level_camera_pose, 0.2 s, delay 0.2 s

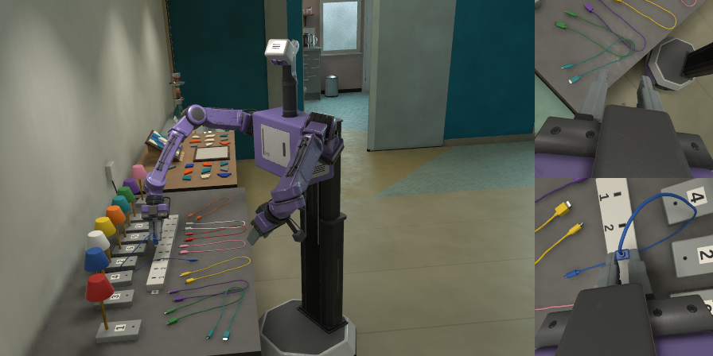R -453 820 1560, 5 82 -57, -100 0 -8, 16. L -55 640 1204, -41 77 49, 72 -5 69, 40. Base. Camera 1757, -2 36 93, 100 4 0
R387705640505582443400500492016 L486660551459577549572495569040 B500500500

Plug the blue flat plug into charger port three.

R387717640505582443400500492000
